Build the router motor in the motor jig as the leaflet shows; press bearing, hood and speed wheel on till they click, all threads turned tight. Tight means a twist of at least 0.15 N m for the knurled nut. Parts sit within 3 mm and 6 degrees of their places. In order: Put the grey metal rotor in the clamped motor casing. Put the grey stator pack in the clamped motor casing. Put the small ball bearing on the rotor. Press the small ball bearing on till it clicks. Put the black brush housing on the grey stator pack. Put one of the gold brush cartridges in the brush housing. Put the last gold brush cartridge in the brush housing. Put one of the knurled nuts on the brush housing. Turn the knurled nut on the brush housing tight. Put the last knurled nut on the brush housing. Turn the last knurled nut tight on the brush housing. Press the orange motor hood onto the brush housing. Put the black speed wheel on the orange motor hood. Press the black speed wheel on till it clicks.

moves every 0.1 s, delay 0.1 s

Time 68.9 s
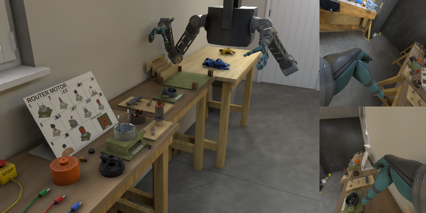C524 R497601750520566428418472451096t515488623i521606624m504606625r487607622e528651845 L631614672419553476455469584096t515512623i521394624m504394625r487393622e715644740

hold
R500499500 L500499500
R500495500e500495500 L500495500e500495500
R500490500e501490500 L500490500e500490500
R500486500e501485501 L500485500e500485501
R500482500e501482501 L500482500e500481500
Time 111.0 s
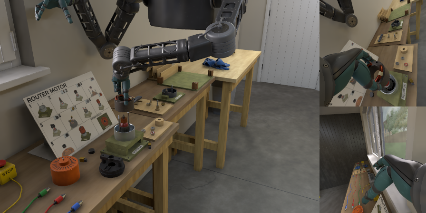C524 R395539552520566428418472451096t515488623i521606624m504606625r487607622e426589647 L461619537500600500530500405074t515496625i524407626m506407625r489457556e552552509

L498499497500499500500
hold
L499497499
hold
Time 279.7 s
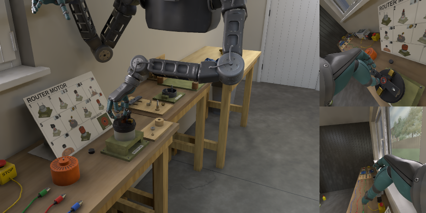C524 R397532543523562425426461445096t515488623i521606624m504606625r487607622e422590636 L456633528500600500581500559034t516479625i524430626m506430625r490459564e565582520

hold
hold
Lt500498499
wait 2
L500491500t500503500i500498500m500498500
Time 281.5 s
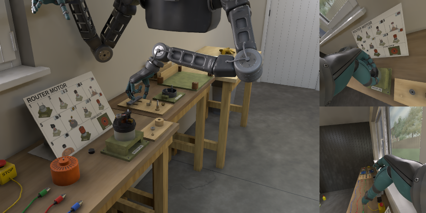C524 R397532543523562425426461445096t515488623i521606624m504606625r487607622e422590636 L477624556500600499599500511034t515478624i524429626m506429625r490459566e580577515

L525509534501518500500
L524515533500517500500
L522523529500515499500e507501502
L514535519501510499500e505504504
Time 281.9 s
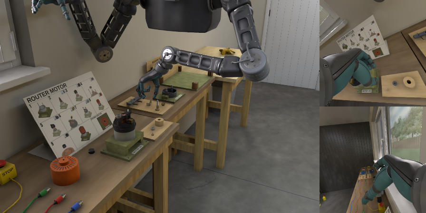C524 R397533543523562425426461445096t515488623i521606624m504606625r487607622e422590636 L487629570500600499599499485034t515478624i524429626m506429625r490459566e586577516

L506545507500505500500e504508509
L501550503e502511512
L500549501e499511512
L500542500
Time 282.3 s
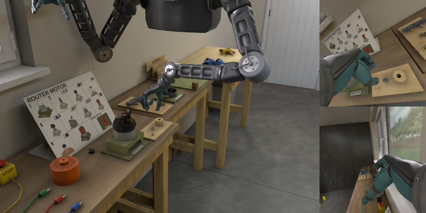C524 R397532543523562425426461445096t515488623i521606624m504606625r487607622e421590636 L489648574501600499598499478034t515478624i524429626m506429625r490459566e587580519

L500534499
L500523500
L499514500
L499506500
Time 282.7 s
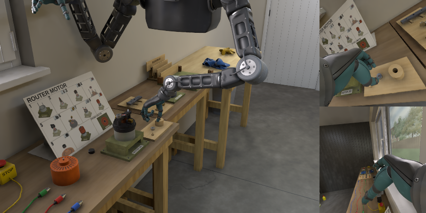C524 R397532542523562425426461445096t515488623i521606624m504606625r487607622e421591636 L490661574501600499598499478034t515478624i524429626m506429625r490459566e587584523

hold
L500500499
hold
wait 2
L500507500
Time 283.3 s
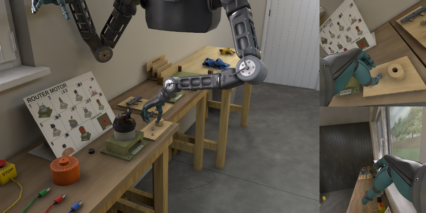C524 R397532542523562425426461445096t515488623i521606624m504606625r487607622e421591636 L489662574501600499598499479034t515478624i524429626m506429625r490459566e586585524

L500515499
L499519500
L499519500
L499515500
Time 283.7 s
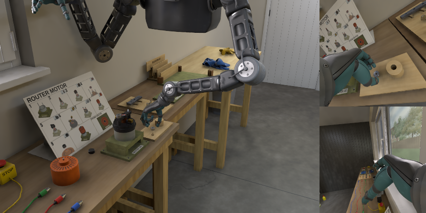C524 R397532542523562425426461445096t515488623i521606624m504606625r487607622e421591636 L489668574501600499598499479034t515478624i524429626m506429625r490459566e586586526

L500510499
L500505500
hold
L501501500i500499500
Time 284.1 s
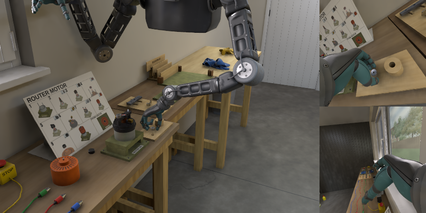C524 R397532542523562425426461445096t515488623i521606624m504606625r487607622e421591636 L489672574501600499598499479034t515478624i523429626m506429625r490459566e585587527

L501501500
Lt500496500i500505500m500505500
hold
Lt500496500i500506500m500505500
Lt500497500i500507499m500505500
Lt500497500i500507499m500505500
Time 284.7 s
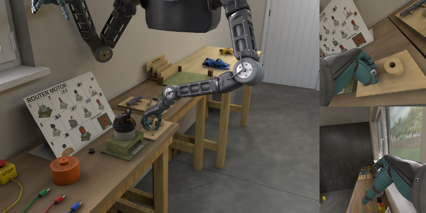C524 R397532542523562425426461445096t515488623i521606624m504606625r487607622e421591636 L489672574500600500598499479026t515474624i524432626m506433625r490459566e585587527

Lt500497500i500507499m500505500
Lt500497500i500505500m500505500
Lt500501500i500505500m500505500
Li500505500m500505500
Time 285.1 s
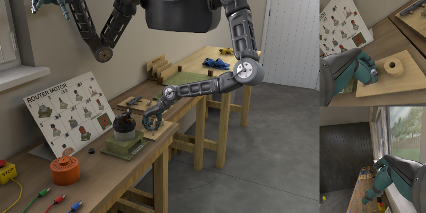C524 R397532542523562425426461445096t515488623i521606624m504606625r487607622e421591636 L489672574501600500598499479018t515472624i524439625m506439625r490459566e585587527

Lt500495499i499501499m500501499
Lt501488497i499502498m500501498r500500498
Lt501482496i499504498m500503498r500500497
Lt501485496i499506498m499505498
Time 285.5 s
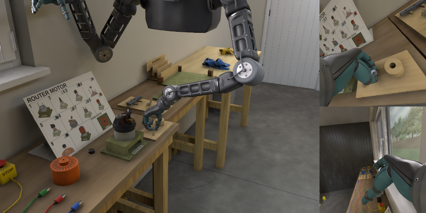C524 R397533542523562425426461445096t515488623i521606624m504606625r487607622e421591636 L489672574501600499598499479016t515472624i524440625m506441625r490459566e585587527

Li499507498m499506498r500500497
Li499508498r500500497
hold
Lr500500497
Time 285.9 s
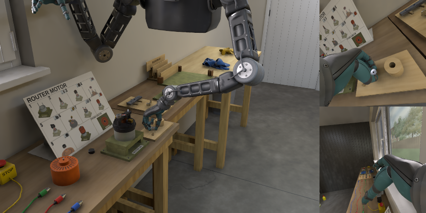C524 R397532542523562425426461445096t515488623i521606624m504606625r487607622e421591636 L489672574501600499598499479014t516469624i524440625m506441625r490459562e585587527

L500499500
L500490500
L499480499500498500500m500506497r500499498
L496471496500493500500e506496496
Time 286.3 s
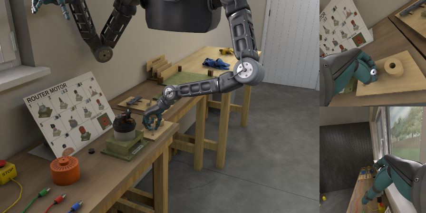C524 R397533543523562425426461445096t515488623i521606624m504606625r487607622e421591636 L489671574501600499598499479014t516469624i524440625m506441625r490459559e585587527

L493468493500488500500e507499500
L491472490500484500500t500488497r500499499e507503506
L491478490500481500500e505507511
L490481490500480500500
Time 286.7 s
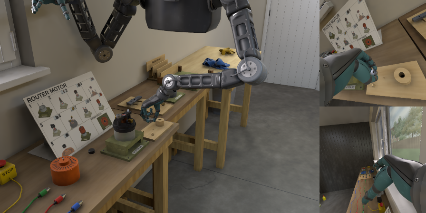C524 R397532542523562425426461445096t515488623i521606624m504606625r487607622e421591636 L487659571501600500600499494014t516469624i524440625m506441625r490458557e588587527

L490481489499480500500
L491481489499481500500
L491482490500481501500
L490481489500481501500
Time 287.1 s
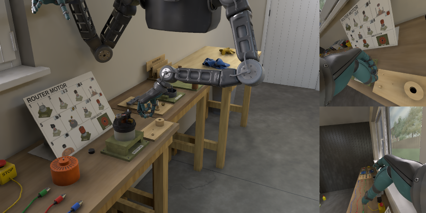C524 R397532543523562425426461445096t515488623i521606624m504606625r487607622e421591636 L483651566501600500597499524014t516470624i524441625m506441625r490458557e589590533

L490482489499480500500
L490481489499480500500e486508512
L490481490500481500500
L490481489500481500500
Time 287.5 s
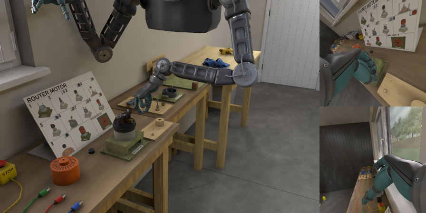C524 R397532543523562425426461445096t515488623i521606624m504606625r487607622e421591636 L479643562501600500586500551014t516470624i524441625m506441625r490458556e585594538

L490482489500481500500
L491482489499481500500
L491481489499481500500
L490481490500480500500e476504512
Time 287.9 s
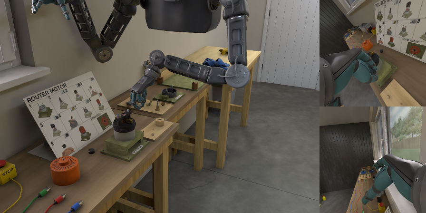C524 R397532542523562425426461445096t515488623i521606624m504606625r487607622e421591636 L475635557500600500569500573014t516470624i524441625m506441625r490458556e578597544

L490481489500480500500
L490481489499481500500
L490482489499481499500
L490482489500481499500
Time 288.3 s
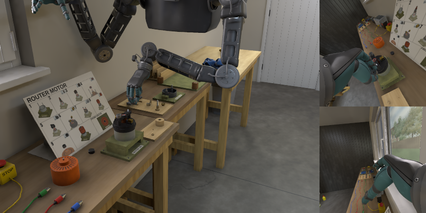C524 R397532542523562425426461445096t515488623i521606624m504606625r487607622e422590636 L471626552500600500545500589014t516470624i524441625m506441625r490458556e568598549

L490481489500481500500t499487496m500505498r500499499
L491481489499480500500
L490483489499481500500
L491493490500482500500
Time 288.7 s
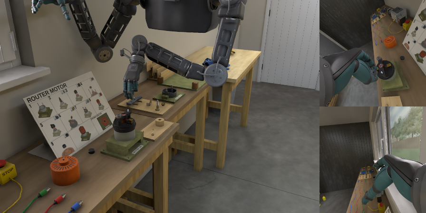C524 R397533542523562425426461445096t515488623i521606624m504606625r487607622e422591636 L467619547501600500517500598014t515469624i524441625m506441625r490457556e556598554

L493506491500485500500
L496520496500491500500e495500503
L498528498e503499492
L500525499e504498488
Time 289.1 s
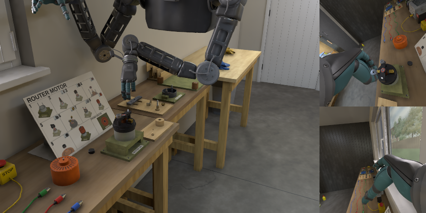C524 R397532543523562425426461445096t515488623i521606624m504606625r487607622e421591636 L464620544501600500496500600014t515469624i524441625m506441625r490457556e550597558

L500516500e503498490
L500507501e501499495
L500502500
hold
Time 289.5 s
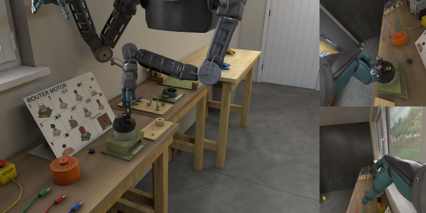C524 R397532542523562425426461445096t515488623i521606624m504606625r487607622e422590636 L464628544501600500496500600014t514469624i524441625m506441625r490457556e551597554

hold
hold
L501505500500499500500e501500498
L501509500t501488496i498507497m500506497e502500495
L501510500501500500500e502500496
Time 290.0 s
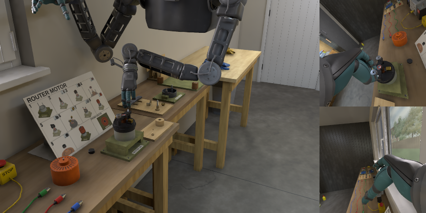C524 R397533543523562425426461445096t515488623i521606624m504606625r487607622e422590636 L464629544501600500495500600014t514469624i524441625m506441625r490457556e551597553

L500507500
L500506500
L500505500
hold
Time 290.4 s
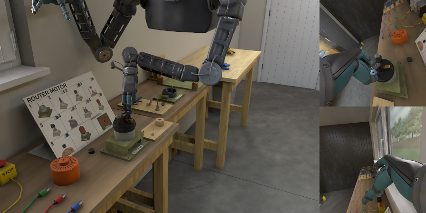C524 R397532543523562425426461445096t515488623i521606624m504606625r487607622e421591636 L464632544501600501495499600014t515470624i524441625m506441625r490457556e552597553

hold
L500500500500502501500t502485496
L501499501499505501500t502484496i498507498m500506498
L501499501499511500500
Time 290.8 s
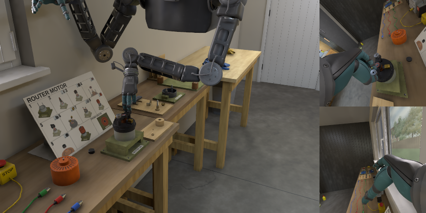C524 R397533543523562425426461445096t515488623i521606624m504606625r487607622e421591636 L464633544500600500497500600014t515470624i524441625m506442624r490457556e552597553

L500500500500519500500i498508497
L500500500500534500500
L500500500500549500500e535490457
L500500500500556500500
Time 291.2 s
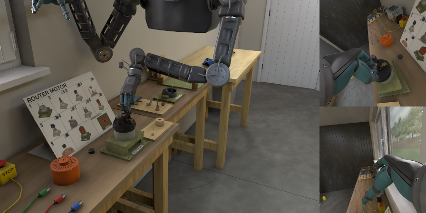C524 R397532543523562425426461445096t515488623i521606624m504606625r487607622e421591636 L464633544500600500535500594013t516469624i523440625m506441625r490457556e559596546

L500500501500557500500t499485495i499509497e533476450
L500500501501558500500
L500500501501558500500
L501500502501555500500
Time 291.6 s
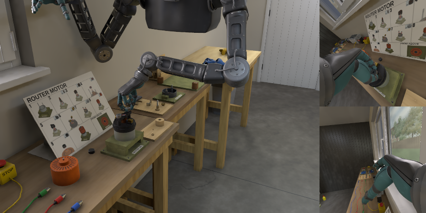C524 R397532542523562425426461445096t515488623i521606624m504606625r487607622e421591636 L464632544501600499593500536013t516469624i524440625m506441625r490457556e572587526

L501500502501551500500e495459460
L501500501501547500500t499486496m500508496
L500500501501544500500
L500501501501542499500
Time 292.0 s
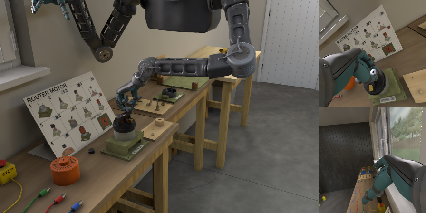C524 R397532542523562425426461445096t515488623i521606624m504606625r487607622e422590636 L464632544500600499593500464013t515468624i524440625m506440625r490457556e572571509

L501500500501542499500e475486493
L501500500501542500500
L501500500500545500500
L500500500500551499500
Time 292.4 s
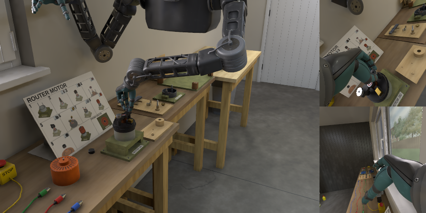C524 R397532543523562425426461445096t515488623i521606624m504606625r487607622e421591636 L464632544500600500556500417013t514468624i524440625m506440625r490457556e562564505

L500500500500555499500
L500500500500557500500e447490517
L500500500500558500500t502486495
L500500500499558500500e452493526
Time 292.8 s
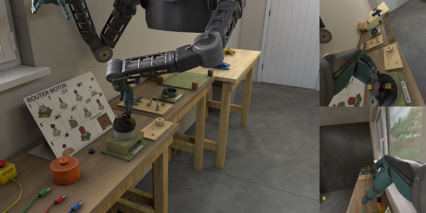C524 R397532542523562425426461445096t515488623i521606624m504606625r487607622e421590636 L464632544500600500479500402013t514469624i524441625m506440625r490457556e542561510

L500500500499554500500
L500500500500543500500
L500500499500529499500e483498514
L500499499499515500500
